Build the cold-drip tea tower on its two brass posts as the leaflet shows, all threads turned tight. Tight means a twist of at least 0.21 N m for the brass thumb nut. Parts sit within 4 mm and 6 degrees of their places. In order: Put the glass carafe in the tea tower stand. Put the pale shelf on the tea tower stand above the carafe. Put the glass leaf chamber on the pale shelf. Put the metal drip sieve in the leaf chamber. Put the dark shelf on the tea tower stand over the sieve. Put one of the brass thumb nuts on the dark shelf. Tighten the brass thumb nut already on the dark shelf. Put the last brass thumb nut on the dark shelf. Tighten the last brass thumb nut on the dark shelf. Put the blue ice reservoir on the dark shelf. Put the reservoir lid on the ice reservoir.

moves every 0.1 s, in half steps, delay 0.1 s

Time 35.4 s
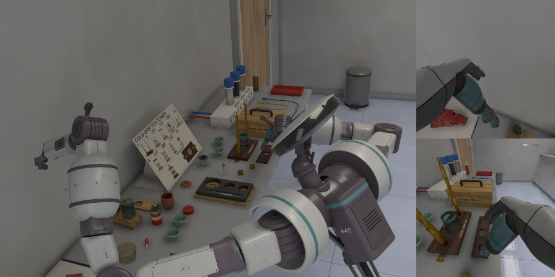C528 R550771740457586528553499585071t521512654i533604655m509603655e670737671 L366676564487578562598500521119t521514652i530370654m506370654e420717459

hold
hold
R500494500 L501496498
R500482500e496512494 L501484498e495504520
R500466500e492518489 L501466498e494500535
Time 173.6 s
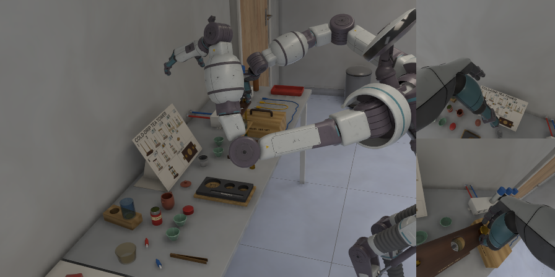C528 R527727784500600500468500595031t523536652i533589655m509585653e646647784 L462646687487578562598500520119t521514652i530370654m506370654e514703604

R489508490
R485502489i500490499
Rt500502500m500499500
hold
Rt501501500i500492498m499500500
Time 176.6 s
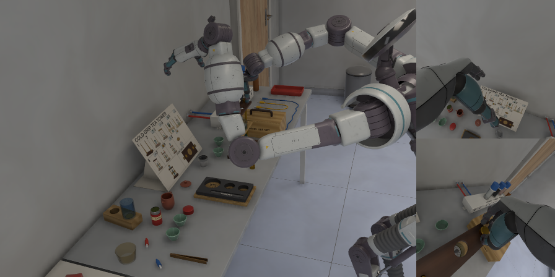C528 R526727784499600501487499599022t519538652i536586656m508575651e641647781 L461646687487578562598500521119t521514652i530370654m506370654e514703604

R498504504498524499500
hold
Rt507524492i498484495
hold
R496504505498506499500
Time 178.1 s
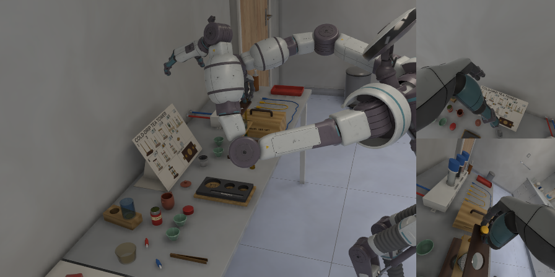C528 R527727783500600499555501583015t517541651i534579654m508574650e624653768 L461646687487578562598500521119t521514652i530370654m506370654e514703604

R499502511500536500500
R498502510501530498500t513523492
hold
hold
R501502512
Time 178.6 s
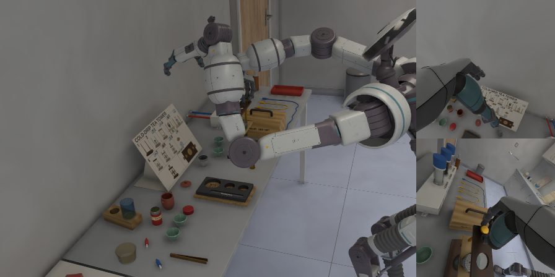C528 R526727783500600499569500573015t518540652i534579655m508574650e620657766 L461646687487578562598500521119t521514652i530370654m506370654e514703604

Rt510517495i498491498
R499500511t503506499i499497499m500499500
R498498513t499500500i500501500m500501500
R497496512500500500500t500499500
R498494510500496500500m500502500
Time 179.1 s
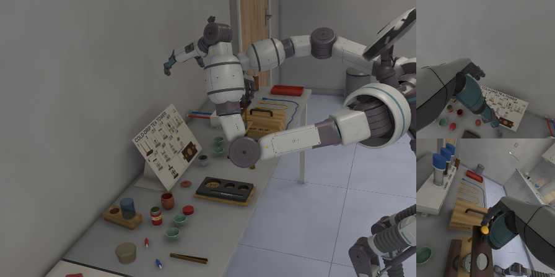C528 R526726784500600499569500573019t516537652i534579654m508574651e620656765 L461646687487578562598500520119t521514652i530370654m506370654e514703604

R497496505500492500500t503502499i500502500
R498496504502486501500t503501499i500504500m500503500
R499498502500472500500t503500499i500505500m500505500e523476513
R501498503499452502500t503499499m500505500
R502500501499424502500m500502500
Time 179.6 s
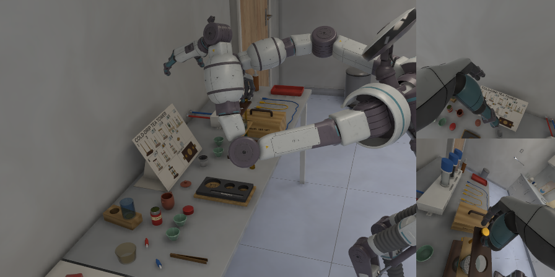C528 R526726784500600500560500580026t517534652i534583655m508578651e622654767 L461646687487578562598500520119t521514652i530370654m506370654e514703604

R502500501499402502500m500499500e580460560
R503500499497390501500m500497500
R504498497497388501500t500501500
R504500497499388502500t499501500e603498571
R501500498498390504500t499500501m500500501
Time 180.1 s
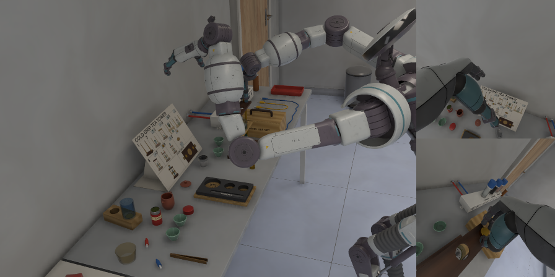C528 R526726784501600500472500596027t519534651i534585655m508578651e646647784 L461646687487578562598500520119t521514652i530370654m506370654e514703604

R503500499496396503500t500498501m500502501e588518557
R503500499496402503500m500503501e578516546
R501498498496410503500
R500498500496420503500m501502501e546540533
R501500503496426503500
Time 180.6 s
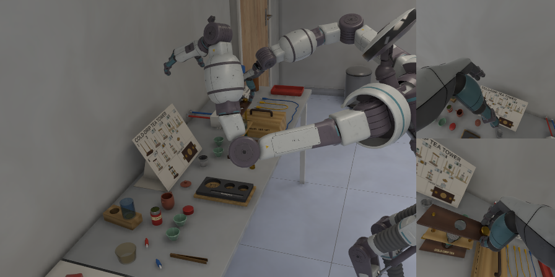C528 R526726784501600501409501541030t519533652i534585655m508581652e663653795 L461646687487578562598500520119t521514652i530370654m506370654e514703604

R501500503497428501500
R501502503497430501500
R498500499497430501500m500499500e499604517
R500500500497440501500e486608511
R501504503497464501500
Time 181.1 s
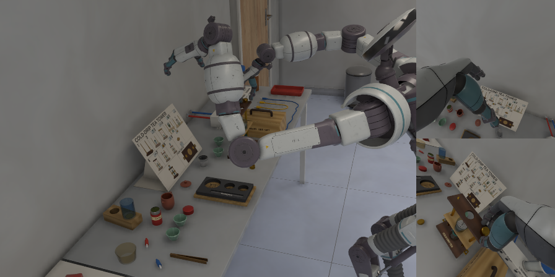C528 R527725784500600501402500480031t519532652i534585655m509582653e664673800 L461646687487578562598500521119t521514652i530370654m506370654e514703604

hold
Rm499499499
R501498498
hold
hold
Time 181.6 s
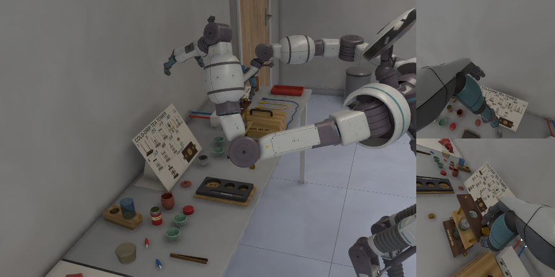C528 R527726784500600500404500471030t519532652i534585655m508581652e663676800 L461646687487578562598500521119t521514652i530370654m506370654e514703604

R498504499501504498500t502500501i500497500m501505502
R498504499501506498500t502502501i500495500
R499502497500506500500t502503501i500495500m501504502
R499500497500506500500t501504500i500495500
R500500500500506500500t501504500i500495500
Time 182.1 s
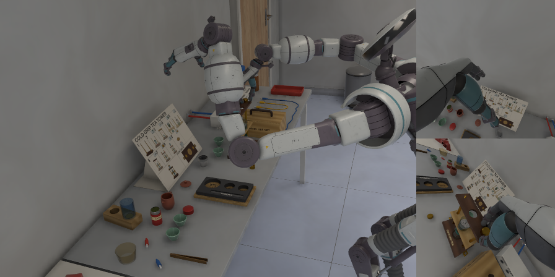C528 R526726784500600500403500474028t521534653i534581655m509585654e663675800 L461646687487578562598500520119t521514652i530370654m506370654e514703604

R500500500500506500500t500504500i500495500
R500500500500508500500t500499500i500495500
R498500499500512500500i500495500
R498500499500520500500t500503499i499498499m500499499
R500500500500526500500t501511498i499496498m500495499
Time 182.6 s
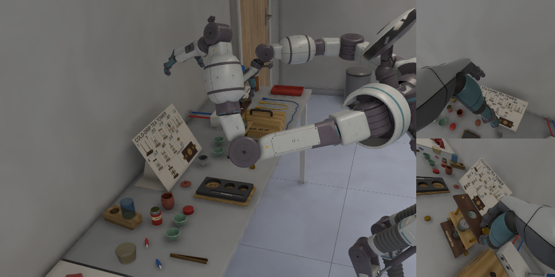C528 R526726784501600500402501482024t521535653i534574655m509586654e664673800 L461646687487578562598500520119t521514652i530370654m506370654e514703604

R500500500500532500500t501514497i499495498m500494499
R499500502502534501500
R497498501502524501500t502513497i499493498m500496499e504474497
Rt502516495i498492497m499495498
Rt503518494i498491496m499494497
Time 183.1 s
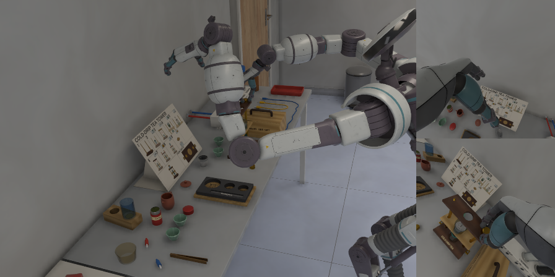C528 R526726783501600500400501506018t521539653i534574654m509581654e665668800 L461646687487578562598500520119t521514652i530370654m506370654e514703604

Rt503521493i498490496m499493497
R498498504500504500500t503525491i498488496m500492497
R496498503500526500500
R496498503500552500500t503525491i497487496m500491497
R496498503501566498500e479456483
